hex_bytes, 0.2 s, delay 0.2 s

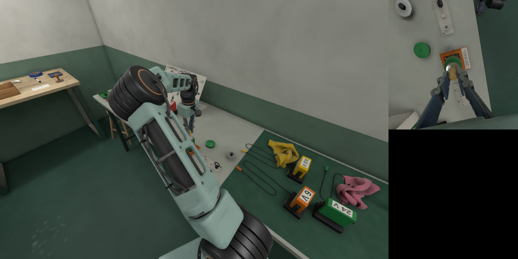R -27 547 606, 0 100 1, -66 1 -75, 20. Base. Camera 691, 0 66 75, 100 0 0

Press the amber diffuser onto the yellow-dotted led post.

800800800800800800FFF800800800
